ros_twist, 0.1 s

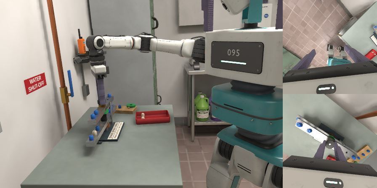R 467 -445 155, 0 0 -100, -18 -98 0, 35. L 381 205 456, 0 -1 -100, 29 -96 0, 128. Base. Camera 787 524 459, -46 -85 -27, -87 49 -6

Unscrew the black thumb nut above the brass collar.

right_twist: {linear: {x: 0.000, y: 0.000, z: 0.000}, angular: {x: 0.00, y: 0.00, z: 0.38}}
right_gripper: {position: 0.050}
left_twist: {linear: {x: 0.000, y: 0.000, z: 0.000}, angular: {x: 0.00, y: 0.00, z: 0.00}}
left_gripper: {position: 0.128}
cmd_vel: {linear: {x: 0.000, y: 0.000}, angular: {z: 0.00}}
